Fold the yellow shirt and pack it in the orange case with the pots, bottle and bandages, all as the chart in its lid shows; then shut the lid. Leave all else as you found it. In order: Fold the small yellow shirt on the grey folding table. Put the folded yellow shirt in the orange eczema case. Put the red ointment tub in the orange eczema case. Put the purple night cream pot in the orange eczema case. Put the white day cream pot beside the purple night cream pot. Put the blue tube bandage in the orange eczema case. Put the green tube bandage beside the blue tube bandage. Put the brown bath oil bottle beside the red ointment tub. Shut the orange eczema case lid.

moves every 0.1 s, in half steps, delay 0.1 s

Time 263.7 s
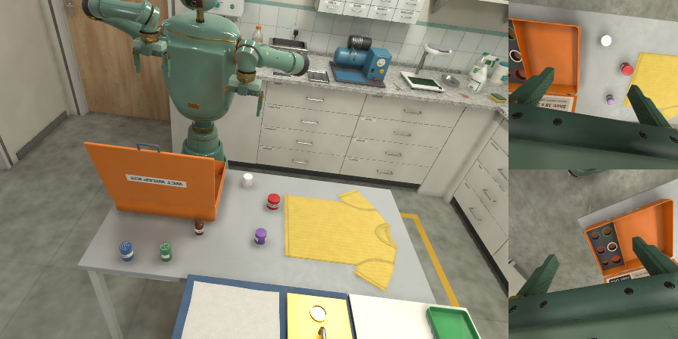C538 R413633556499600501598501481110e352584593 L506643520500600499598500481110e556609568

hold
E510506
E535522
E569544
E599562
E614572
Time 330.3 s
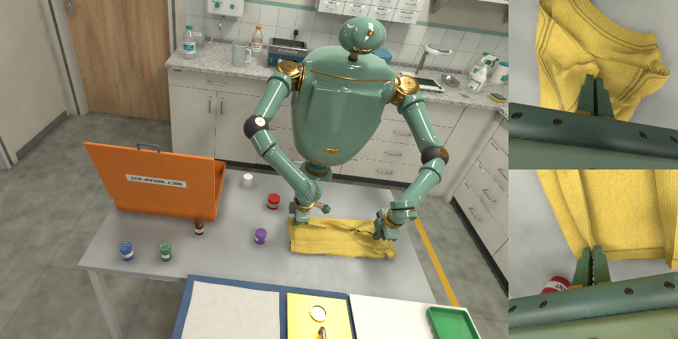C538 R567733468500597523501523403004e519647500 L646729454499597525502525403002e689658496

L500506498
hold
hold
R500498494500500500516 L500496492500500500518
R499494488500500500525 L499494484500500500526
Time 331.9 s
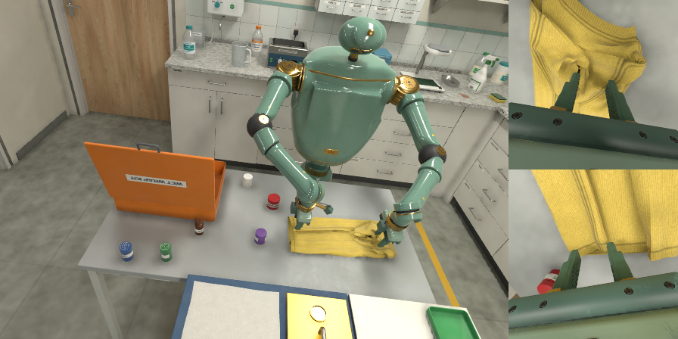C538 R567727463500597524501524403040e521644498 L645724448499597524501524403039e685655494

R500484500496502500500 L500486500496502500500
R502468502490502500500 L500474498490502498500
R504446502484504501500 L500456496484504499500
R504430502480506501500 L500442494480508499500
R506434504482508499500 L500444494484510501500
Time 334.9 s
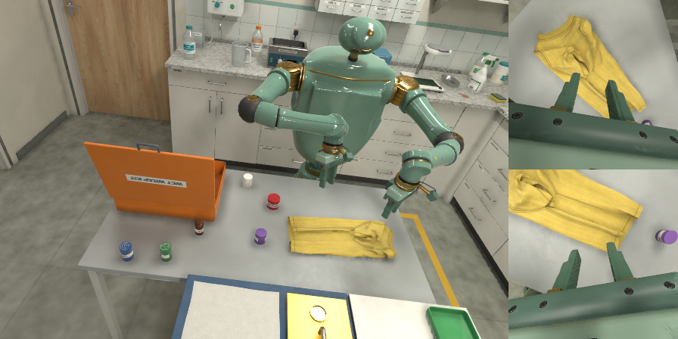C538 R588683472506597477420491440040e513628498 L638684442500600501420501440039e690639490

R524490511498534494500 L488490499498534500500
R524492511498534494500 L488492499500534500500
R524494511500536496500 L486492499500536500500
R526494511500536496500 L486494499498536502500
R526496511500536496500 L488496497498536502500
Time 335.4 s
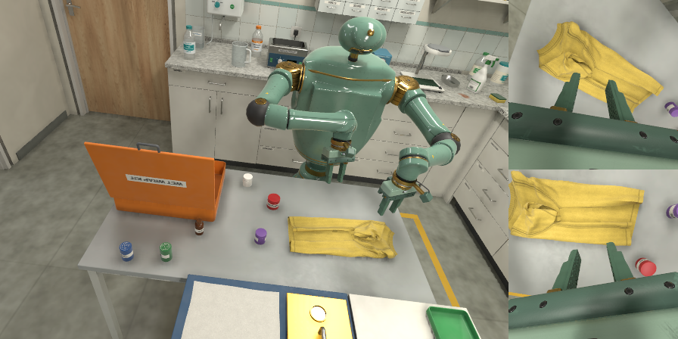C538 R593681474503596474406494466040e520629495 L635682442501600500406501465039e687640489

R527498513502536496500e534494489 L488498499500536500500
R520498511502528496500e528492491 L488498499500528500500
R514498507500518496500e518496495 L492498500500518500500
R508498504500510498500e510500498
L498498502498502500500
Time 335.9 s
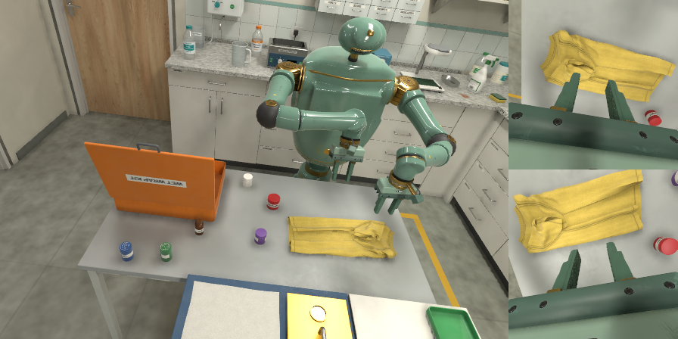C538 R600681477499597474400498497040e528628493 L631681441500600500400500497039e683641488

hold
L500500500500500500500
hold
hold
L500498502
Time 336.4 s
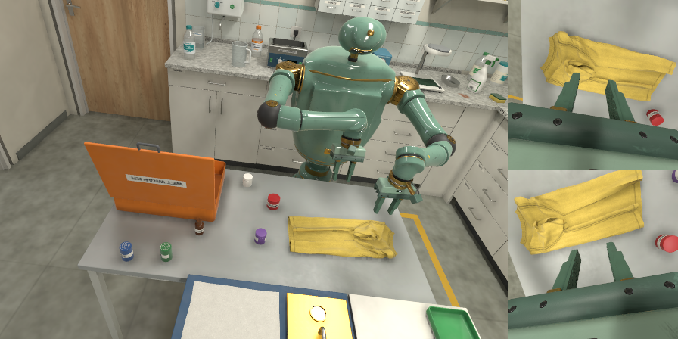C538 R600681477498597474400498499040e529628492 L631681441500600500400500498039e683641489

B500494500
B500483500
R494500502 B500471501
B500462501
B500454500
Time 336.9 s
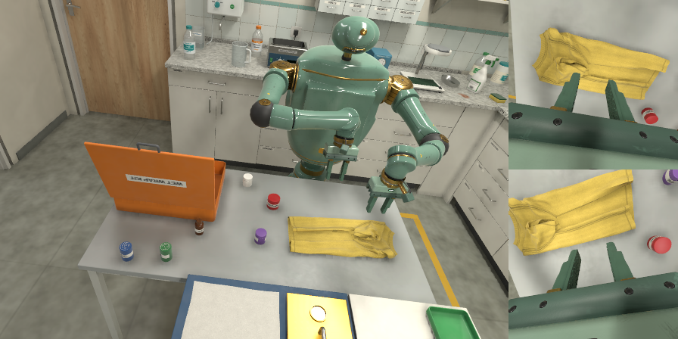C538 R592681477498597474400498498040e522628493 L622681441500600500400500498039e676641489

B500449500
B500447501
B500447501
B500451501
B500457500
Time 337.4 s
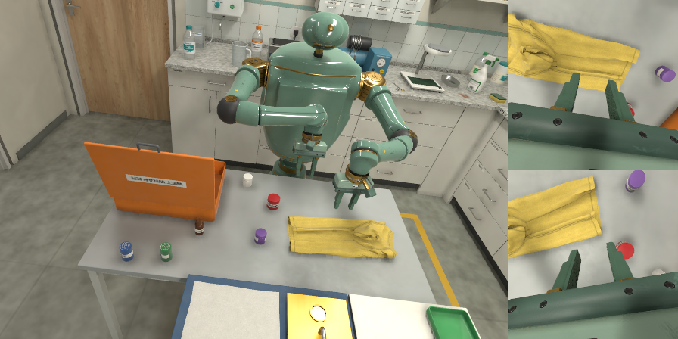C538 R564681478499597474400498498040e495628494 L594681442500600500400500497039e650641490

B500466500
B500477500
B500489500
hold
hold
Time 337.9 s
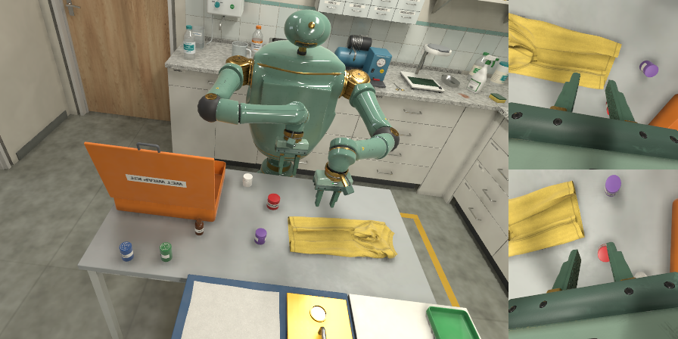C538 R550681479499597474400498498040e479628494 L581681443500600500400500497039e634641491

R502502500 L502502500
R496512500e500504496 L496512500e504506496
R498528502e500514492 L498530502e508518492
R502544500e500528490 L502544500e510530490
R502552498e500534488 L502552498e510536490
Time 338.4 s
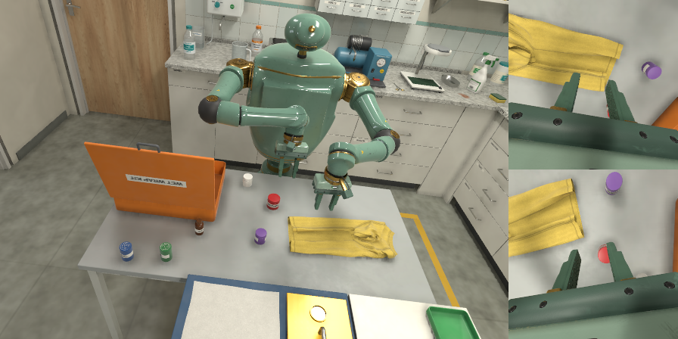C538 R551685479499597474400498498040e479630493 L582686443500600500400500497039e635643490

R500550500502500500500e500538488 L500550500502500500500e510540490
R500540502e500536488 L500540502e510536488
R500538502e500534488 L500536502e510534488
R500540502e499534486 L500540502e510536490
R500538500e501534486 L500538500e510534488
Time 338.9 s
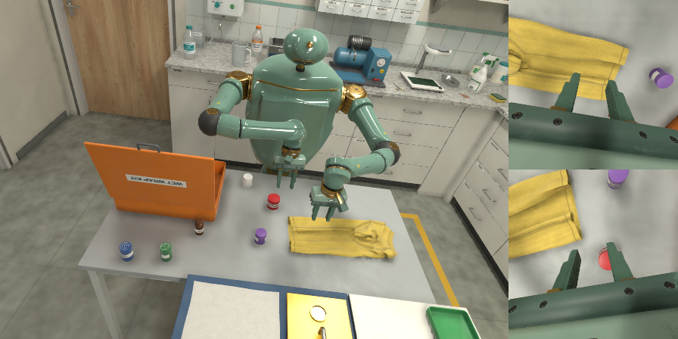C538 R551698479499597475400498498040e479640490 L582699443500600501400500497039e637653487

R500538502e501532486 L500536502e512532488
R500530504498500500500e501528486 L500530502498500500500e514526487
R500514502e502514488 L500514502e512514490
R500502502e502500494 Le506500494
hold
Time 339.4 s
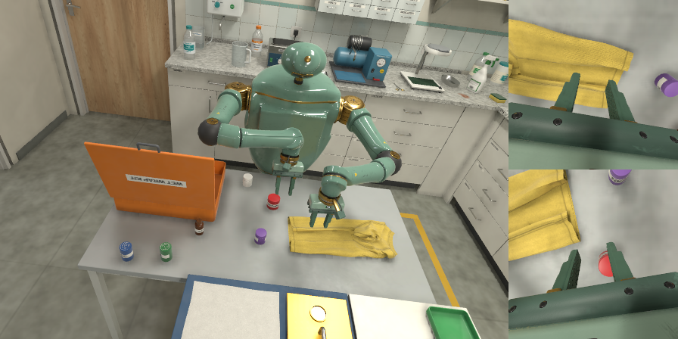C538 R551706479499597474400498498040e480647486 L582706443500600500400500497039e641661484

hold
hold
hold
R510504498 L492504498
R522508497498500500500 L484510495
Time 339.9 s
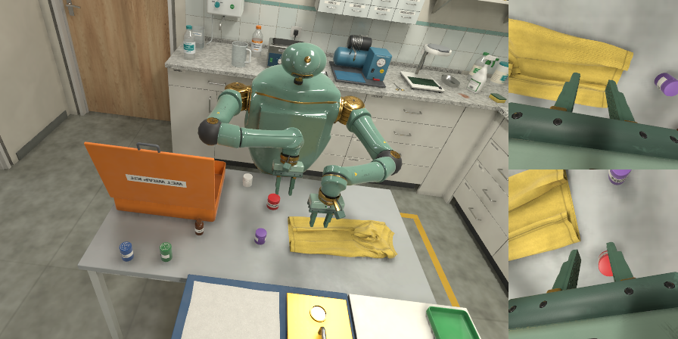C538 R551706479499597474400498498040e480647486 L582706443500600500400500497039e641660484

R536518493 L472518491
R544526488498500500500 L466526489500502500500
R544530486496500500500 L465530487500502500500
R540534488 L468532489
R532536491 L472534493
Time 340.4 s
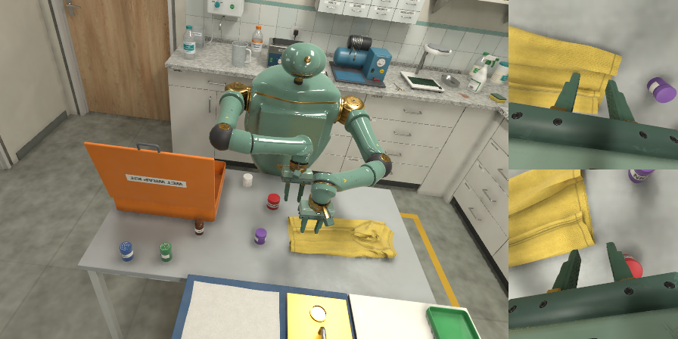C538 R561712476498596472400497498040e490650484 L574712440500600501400500498039e632663482

R526538491 L476536497
R520540491 L482538501
R514544493 L486542501
R510548494e512524504 L488546502
R508550494e512516502 L490544502
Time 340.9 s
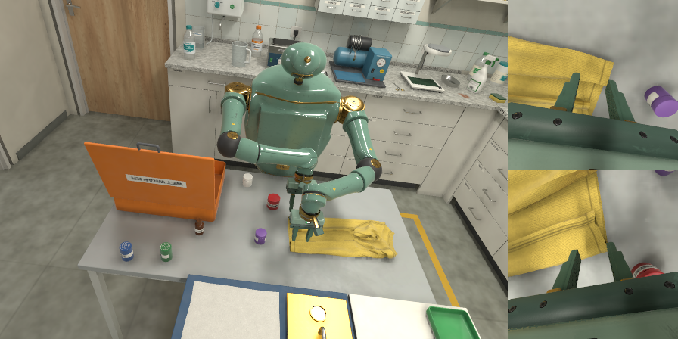C538 R567722473498596472400497498040e497657485 L569722439500600500400500498039e626670483

R504538494e508512502 L494536502
R502526496 L498526502
R500512500 L498510500
hold
hold
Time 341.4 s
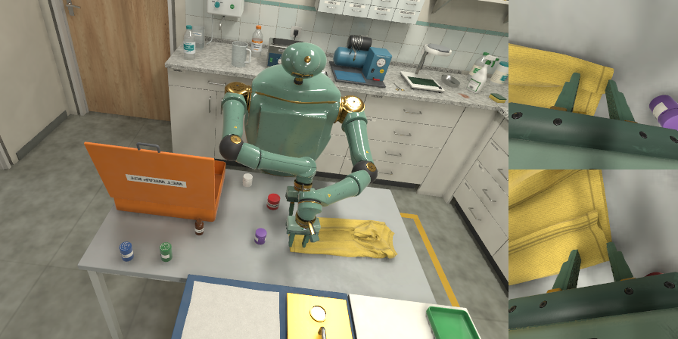C538 R568732472498596472400498498040e499661485 L567731439500600500400500498039e623674484

R500500500
L500502502
R502508500 L502510502
R506518500 L506518500
R504516500 L506516500
R502508500 L502510502
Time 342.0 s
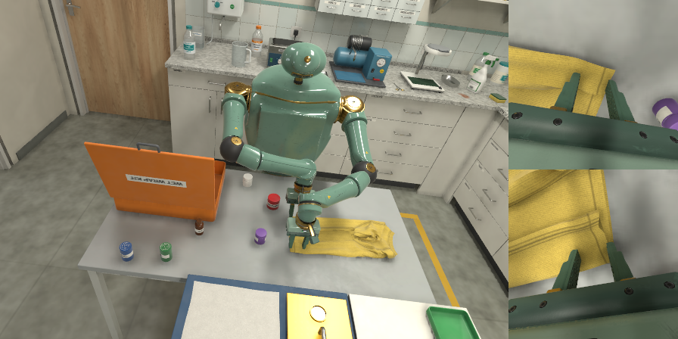C538 R569734472498596472400498498040e499662485 L568733439500600500400500498039e623675485

R500504498 L500506502
R500504498
R500504500
hold
R500504500
L500506500
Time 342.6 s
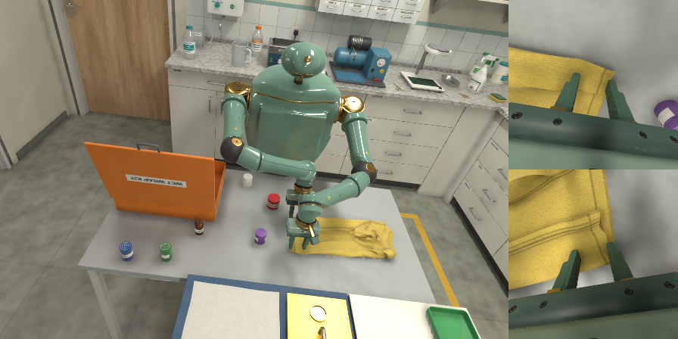C538 R569735472498596471400498498040e500663486 L568734439500600500400500498039e623676485

hold
R500504498
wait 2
R498506500
R498506500498500500492 L500504502500500500493
hold
L500506500
hold
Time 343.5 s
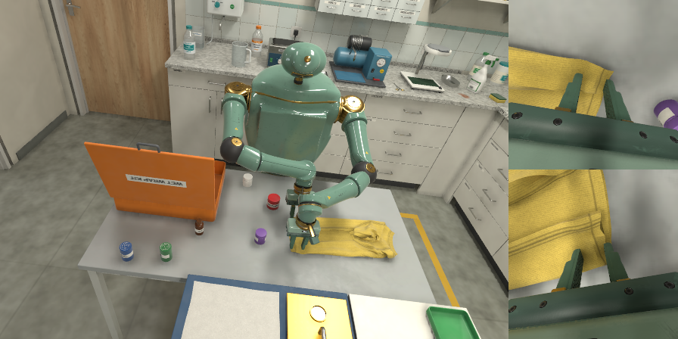C538 R569735472499596471400498498032e499663486 L568734439500600500400500498033e624676485

R500504498502500500493 L500506500500500500493
hold
R498506500500500500494 L500506500500500500492
R498506500
R498506500500502502492 L502506500500500500493
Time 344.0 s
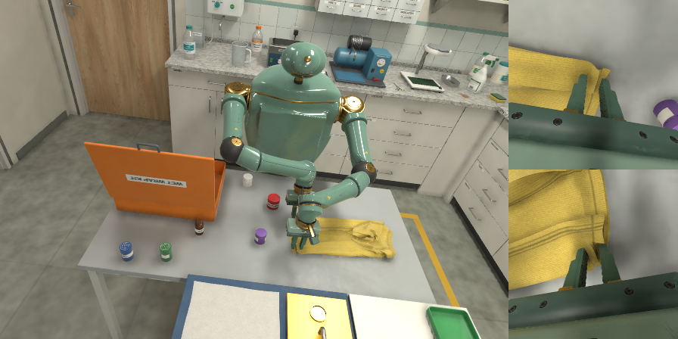C538 R569735471499596471400498498020e499664486 L568734439500600500400500498020e623676485

hold
R500506500500500500495 L502506502500500500494
hold
hold
hold
